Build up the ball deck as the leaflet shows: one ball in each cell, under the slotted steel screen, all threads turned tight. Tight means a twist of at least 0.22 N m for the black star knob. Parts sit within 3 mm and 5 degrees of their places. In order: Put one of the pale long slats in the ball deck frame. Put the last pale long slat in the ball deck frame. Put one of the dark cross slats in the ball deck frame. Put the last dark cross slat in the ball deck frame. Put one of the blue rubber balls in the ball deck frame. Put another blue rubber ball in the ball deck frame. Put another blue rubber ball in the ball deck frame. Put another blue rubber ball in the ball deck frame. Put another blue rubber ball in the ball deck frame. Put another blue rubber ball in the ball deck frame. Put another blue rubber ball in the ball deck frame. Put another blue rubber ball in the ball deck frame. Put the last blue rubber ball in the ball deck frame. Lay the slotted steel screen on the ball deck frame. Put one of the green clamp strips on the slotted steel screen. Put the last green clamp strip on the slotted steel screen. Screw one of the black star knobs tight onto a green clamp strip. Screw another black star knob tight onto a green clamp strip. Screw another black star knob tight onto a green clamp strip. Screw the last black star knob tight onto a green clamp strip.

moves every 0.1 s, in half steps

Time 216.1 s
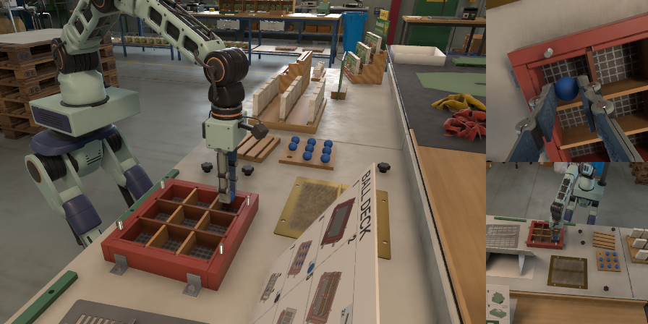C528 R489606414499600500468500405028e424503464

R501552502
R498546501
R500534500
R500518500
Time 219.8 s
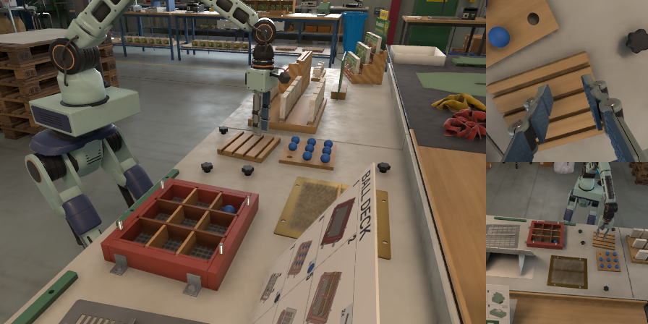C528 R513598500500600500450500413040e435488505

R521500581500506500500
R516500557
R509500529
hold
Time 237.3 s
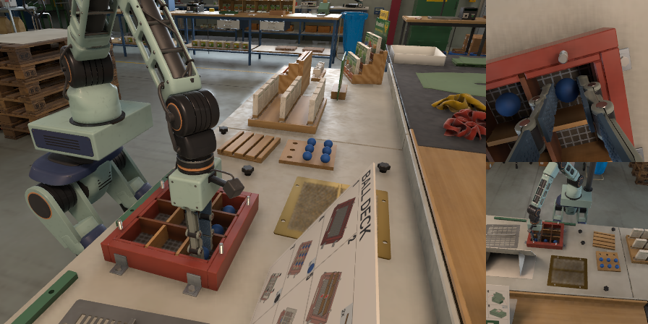C528 R477615378500600500467500406028e436486428

hold
R502498499500500500510
R502498499500500500504
R500500500
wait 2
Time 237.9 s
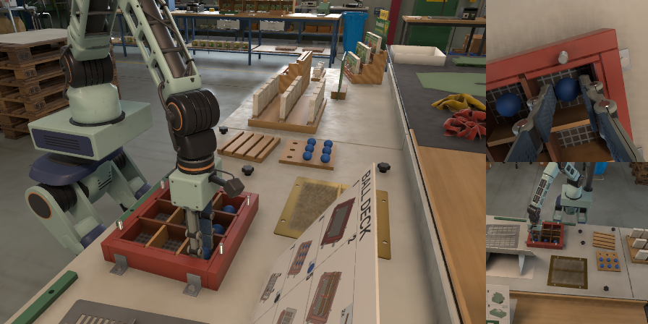C528 R477615378500600500467500406032e436486428

hold
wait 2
R500490500
R500478500
R500458500
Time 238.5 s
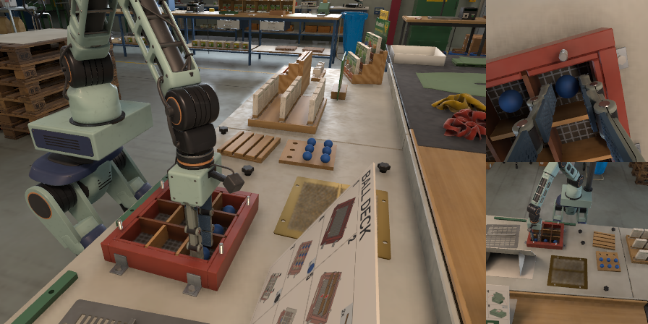C528 R477612378500600500467500406032e435484429

R503442501
R514432518
R525436541
R544460569
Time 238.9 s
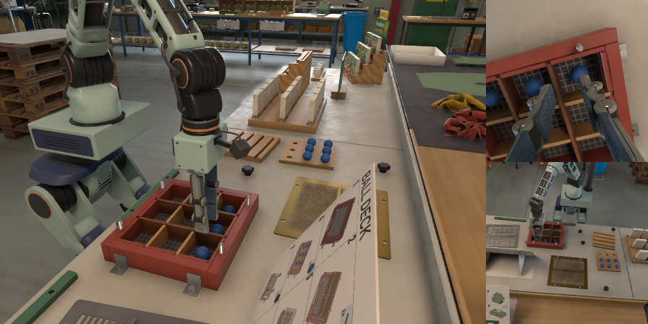C528 R481598384501600499467500406032e432478435

R562486594501500502503
R567502605
R571502608
R568500607
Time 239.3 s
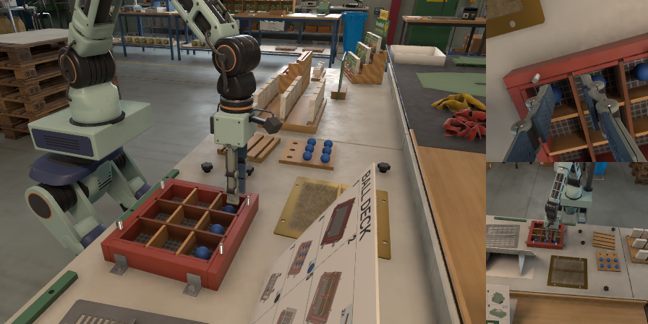C528 R496598407499600500467499406035e437476446

R566502603e524500533
R568502607
R567500605502500499503
R568500607
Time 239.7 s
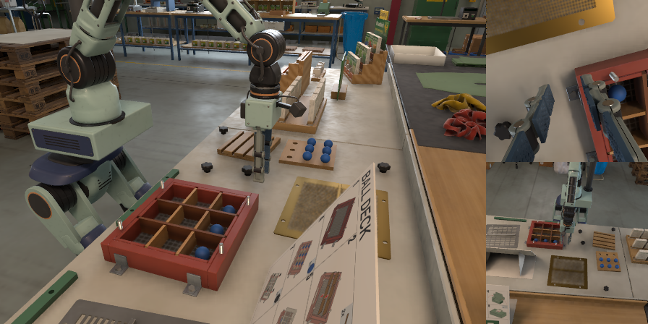C528 R511598430500600500467500406038e444476454

R569500604
R570502606
R567502605
R566502603
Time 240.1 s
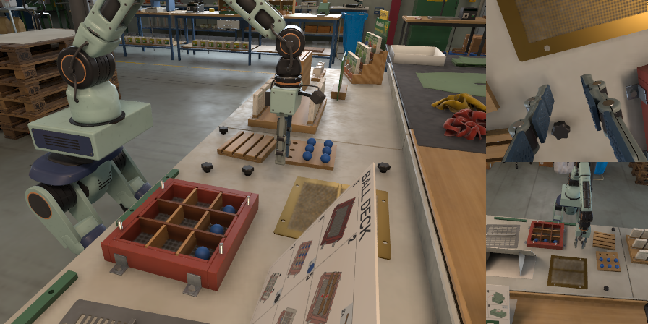C528 R526598453499600500467500406038e452480463

R570500606499498498503
R567502605
R567502605502500499503
R564502600
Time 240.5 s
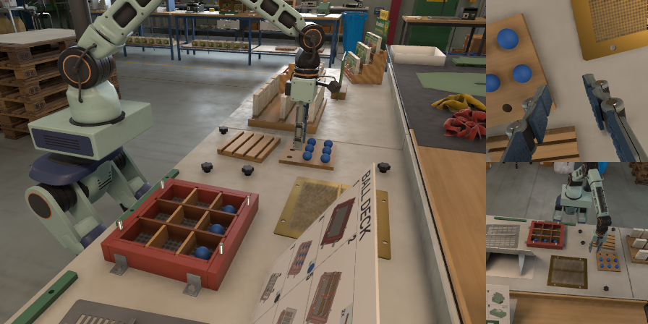C528 R541598475499600500467500405043e462488473

R560504591
R542518564
R522530534
R508522512
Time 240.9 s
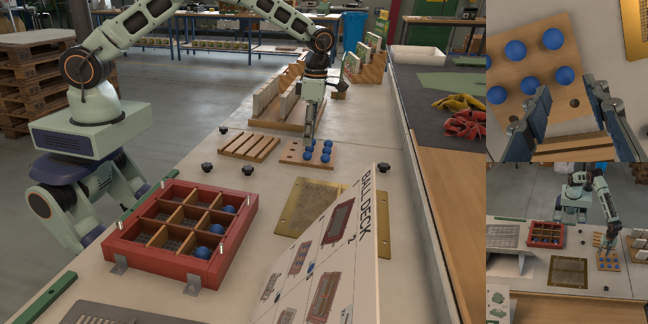C528 R549603488499600500467500405043e469497480

hold
hold
hold
R502516499
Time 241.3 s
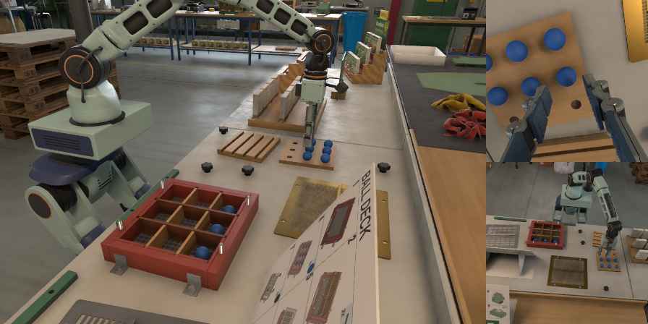C528 R549603488500600500467500405043e469497480

R502532499
R502540499
R500538500
R500536500
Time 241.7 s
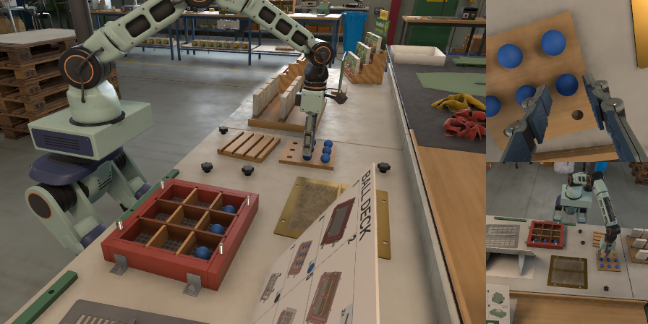C528 R549611488500600500467500405043e471501480

R500532500
R500518500
hold
hold
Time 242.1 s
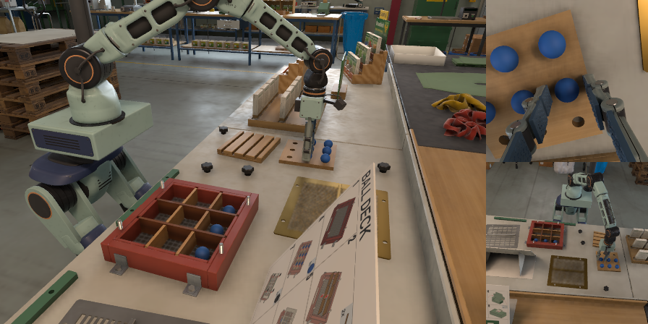C528 R549615488500600500467500405043e473503480

R500500500500500500481
hold
hold
hold
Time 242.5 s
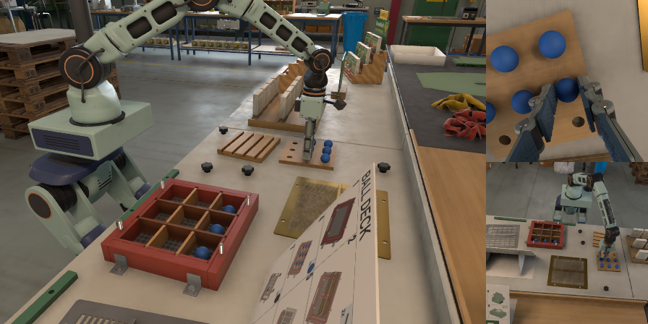C528 R549615488500600500467500405029e473503480

hold
hold
R500476500500500500494
R499450498
R494426492
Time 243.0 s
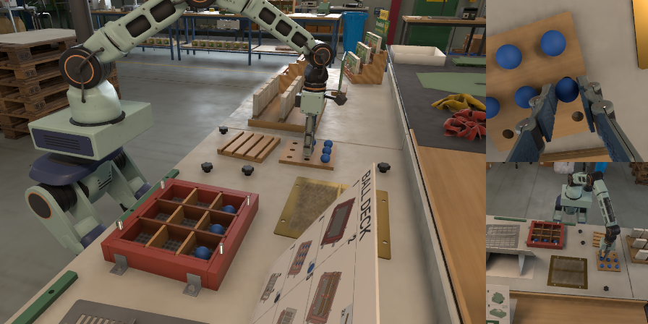C528 R549609487500600500467500405028e471500480

R483420480
R460436453
R438460426
R425480410
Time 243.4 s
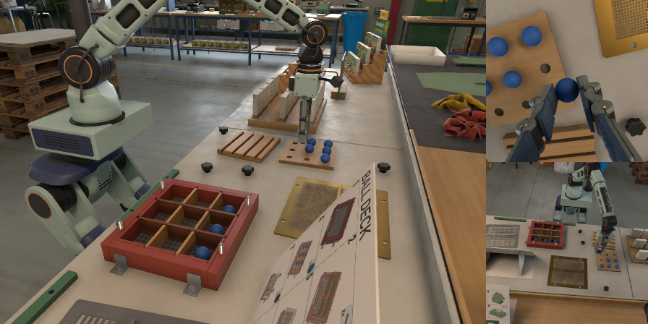C528 R541596478501600500467500405028e462488475

R421492403
R419498402
R420498404
R421498406498500501500
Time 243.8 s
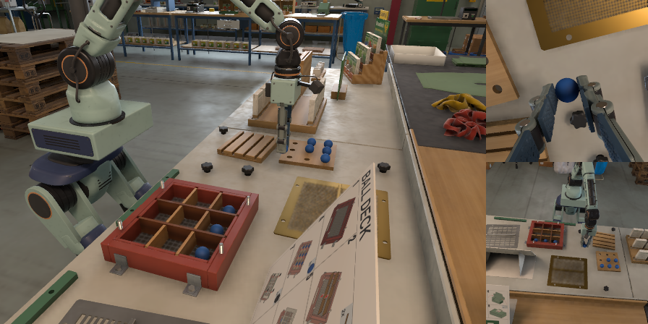C528 R523595457501600501467501405028e450478466

R422498405
R419498402
R420498404
R421498406
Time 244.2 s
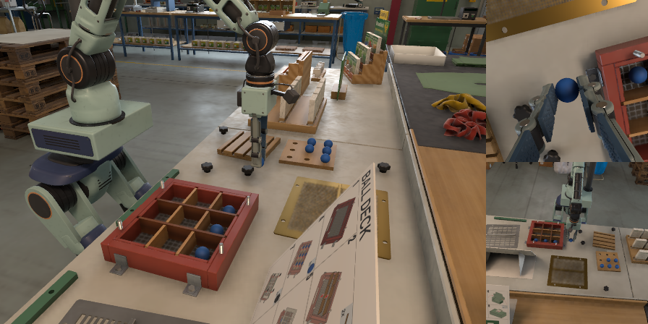C528 R505595436501600500467500405028e439472459

R420498404
R422498405
R421500403
R419500402
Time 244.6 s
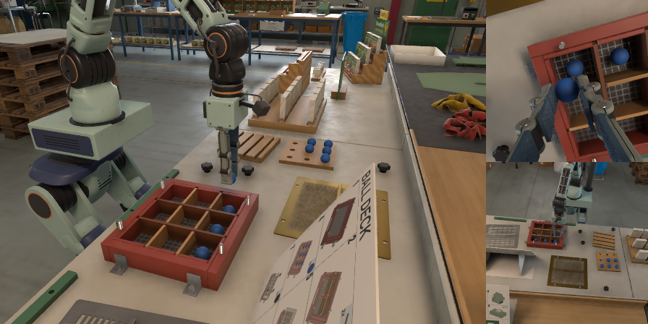C528 R487594415501600500467500406028e431469453

R421498406
R420498404
R422500405
R429512413
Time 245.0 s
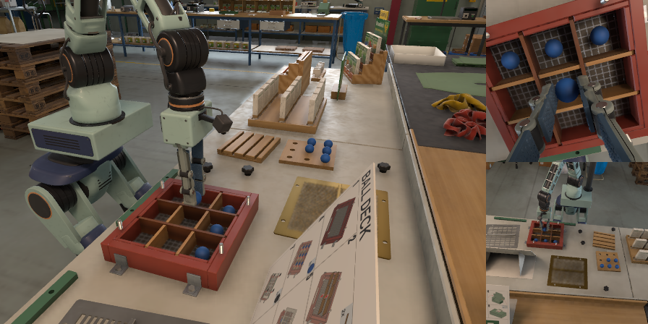C528 R470594395501600500467501405028e424469445

R436526423
R460546453
R486562482
R499568498
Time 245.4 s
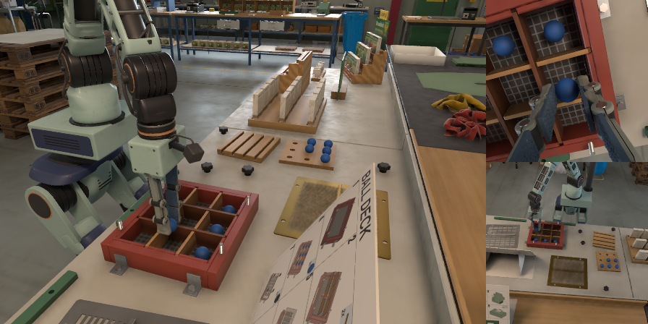C528 R461604384500600500467500406028e425474436

R501564502
R501548502
R501532502
R501516502
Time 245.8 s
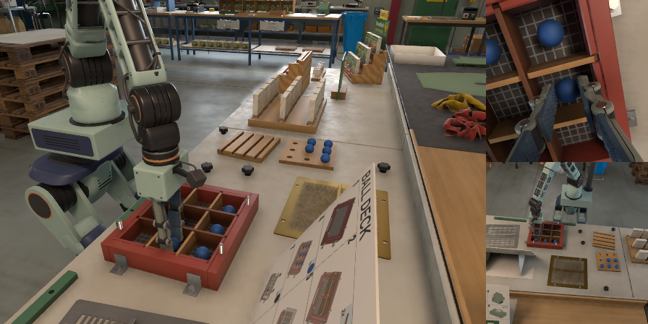C528 R461615384500600500467500405028e429479431

hold
hold
R500500500500500500510
R500500500500500500504
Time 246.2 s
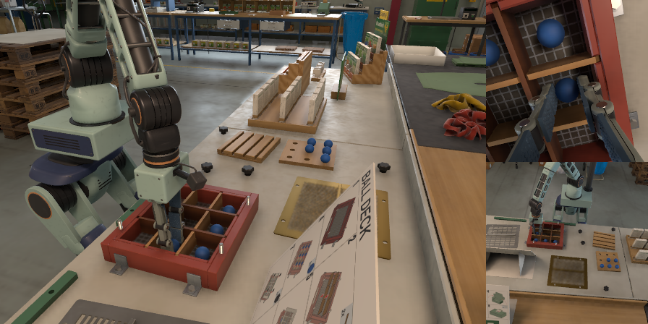C528 R461615384500600500467500406031e429479431

hold
hold
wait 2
R500492500
R500480500
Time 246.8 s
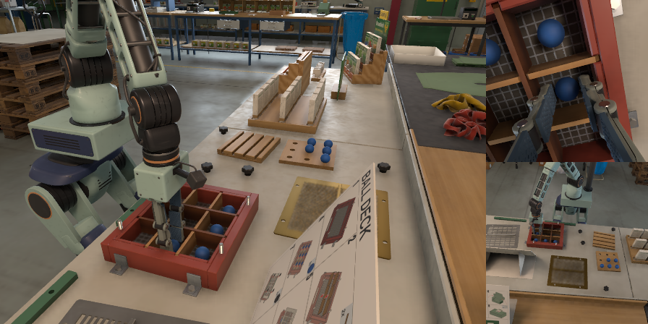C528 R461614384500600500467500406032e429479432

R500462500
R501448502
R508434512
R521430528
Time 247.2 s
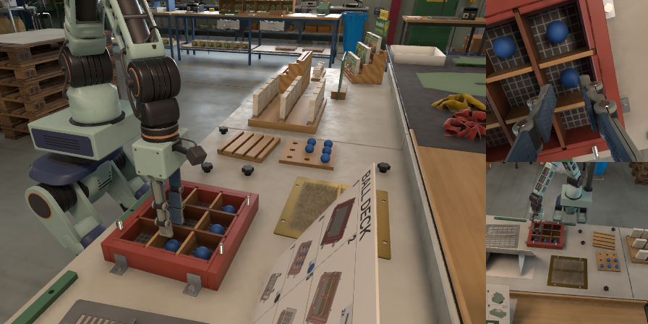C528 R462602386501600499467500406032e425473437

R544456556
R564486582501500502503
R573500595
R574500597
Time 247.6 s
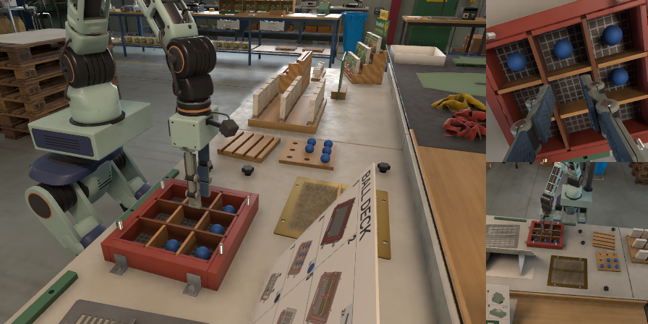C528 R476598403500600499467499406035e427470447

R572500593
R574502592
R576502596
R574500597
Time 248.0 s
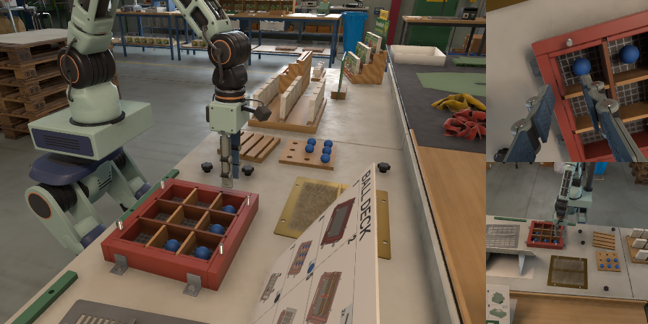C528 R492598424499600499467499406035e434470455

R572500598
R572502593502500499503
R576502596
R576500596
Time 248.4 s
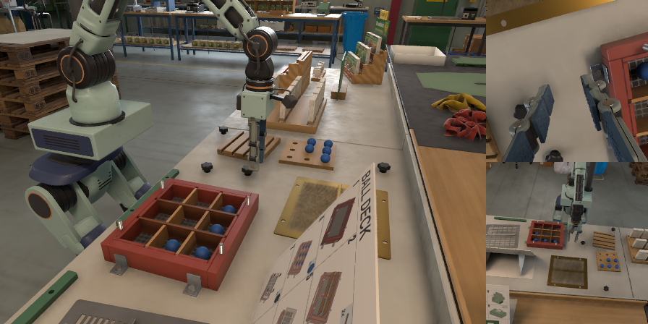C528 R509598444499600500467500406038e442473462

R574500597
R571502594
R572502593
R572502593499500498503
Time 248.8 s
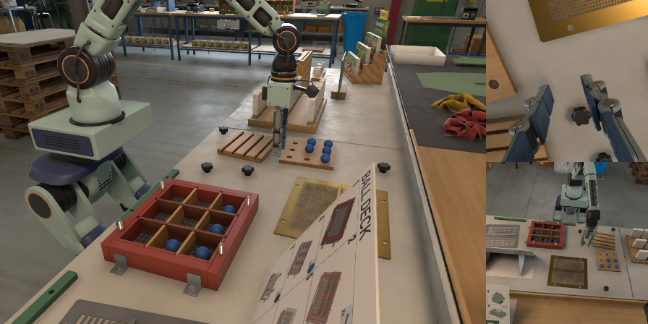C528 R525598465499600500467500406039e452479470

R576500596
R572500593
R572502593
R572502593
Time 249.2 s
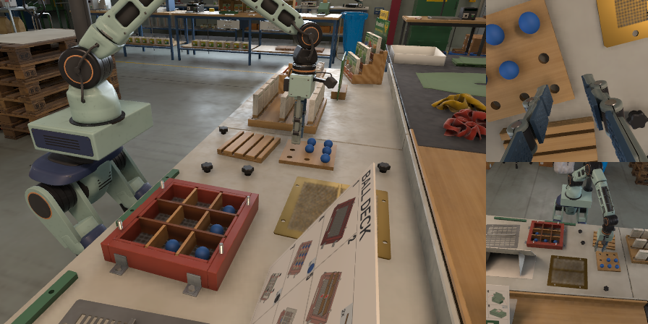C528 R541598486499600499467499406041e462488479

R570502590
R563506580
R542520552
R522530529
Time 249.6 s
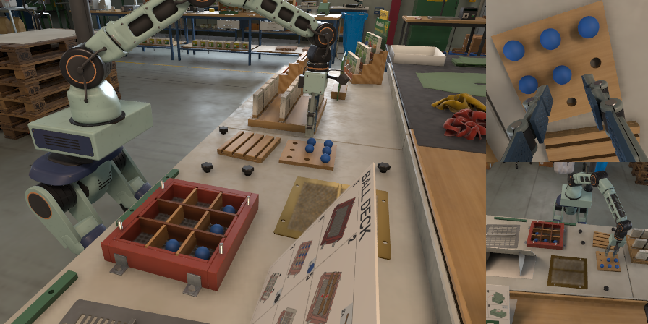C528 R553601500499600499467499405041e471501487

R509522509
R504508503
hold
hold
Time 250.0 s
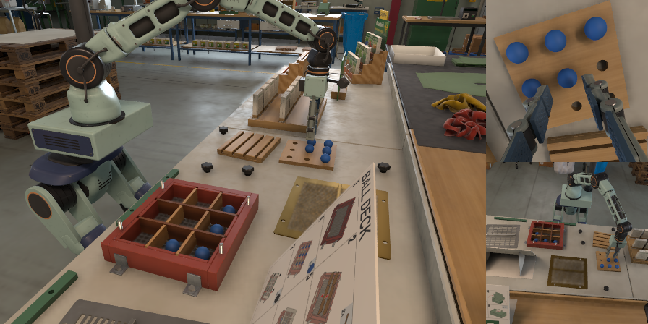C528 R553603501500600499467499405041e472503488

R499516498
R499532498
R500538500
R500536500
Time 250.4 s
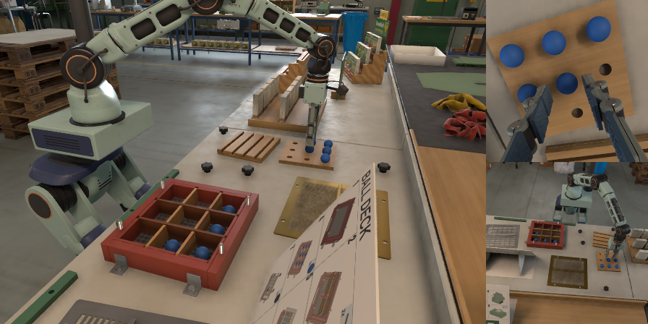C528 R553609501500600500467500405041e473505488

R498536501
R500530500
R500516500
R500506500
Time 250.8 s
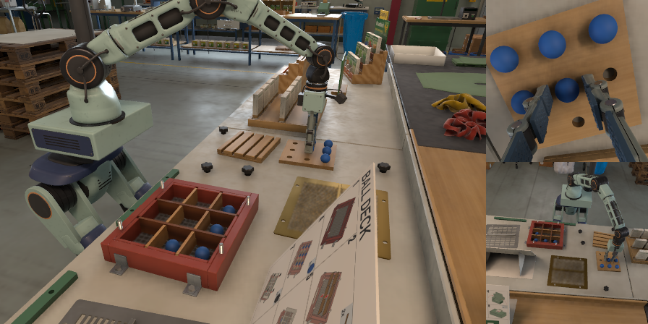C528 R553615501500600499467499405041e475508488

hold
R500500500502500499483
hold
hold
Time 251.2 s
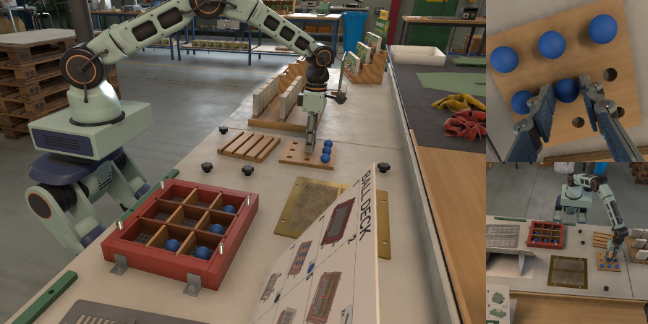C528 R553615501500600500467500405029e475508488

hold
hold
hold
R500500500500500500494
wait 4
R500476500
